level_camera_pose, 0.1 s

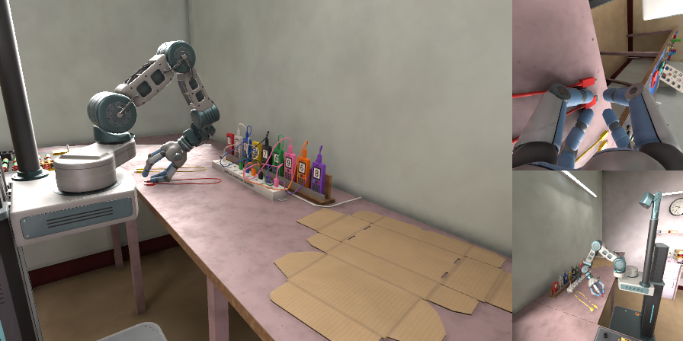R -389 390 1186, -74 65 -17, -60 -54 59, 30, tips 0 -23 157, 26 0 157, 0 26 158, -23 0 156. Base. Camera 416, 0 30 95, 100 -1 0
R403597546426565483440446559030t500500500i500500500m500500500r500500500 B500500500

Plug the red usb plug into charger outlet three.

R403598547426565483440446559027t500498501i495500500m500495500r497500501
